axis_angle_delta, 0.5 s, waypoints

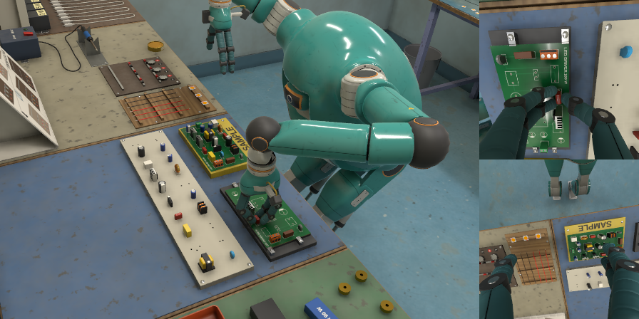R 362 -86 207, 0 0 -100, 0 100 0, 126, tips 0 -75 146, 12 74 147, -12 74 147. L 426 372 35, -3 -3 -100, 100 1 -3, 5, tips 0 11 146, 12 -11 146, -12 -10 147. Base. Camera 802 1104 834, -32 -72 -61, -93 37 5

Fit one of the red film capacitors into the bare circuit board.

left position: 0.0 0.0 -0.3; gripper: 0.9; thumb: 0.0 0.2 0.0; index: 0.0 -0.2 0.0; middle: 0.0 -0.3 0.0
base: 0.0 0.0 0.0
